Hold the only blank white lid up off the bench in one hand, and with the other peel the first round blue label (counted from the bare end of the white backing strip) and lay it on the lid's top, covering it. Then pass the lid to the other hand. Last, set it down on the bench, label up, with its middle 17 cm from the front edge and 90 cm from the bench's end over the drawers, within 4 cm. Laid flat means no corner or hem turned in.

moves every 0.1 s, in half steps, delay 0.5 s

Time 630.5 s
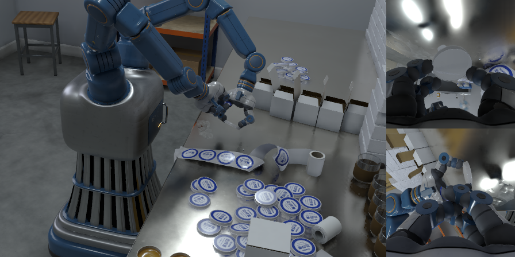C529 R532661589564558551437577490000t500505600i520500606m481496603e444575556 L543682595467579449589507455044t500536608i517465610m483473608e512592662

R510514498500524525500
R507514499500524527500
R507514499500524527500
R507512499500522525500
R505508498502514514500
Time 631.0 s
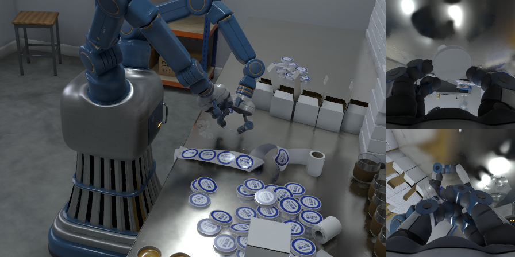C529 R535666588557573538420560506000t500505600i520500606m481496603e450570563 L543686595467579448589507455044t500536608i517465610m483473608e514595661

hold
R498500499 L498500499
hold
hold
hold
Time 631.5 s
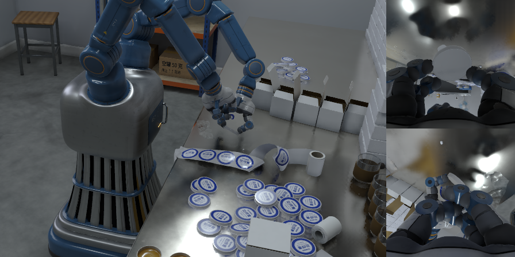C529 R537669588546584528412540524000t500505600i520500606m481496603e460566575 L543686595467579448589507455044t500536608i517465610m483473608e514595661

L500502500
L500506500
L500508500
L499510502
L499512502
L499514502m502503498
L500512500
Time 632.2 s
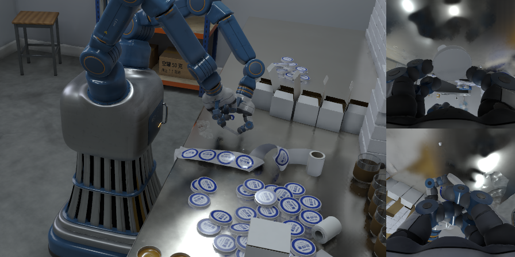C529 R537669588546585528412540525000t500505600i520500606m481496603e461566576 L543687595467579448589507455044t500536608i517465610m483473608e514595661

L500510500
L499510502
L500498500
L500498500t500492497m502506497
hold
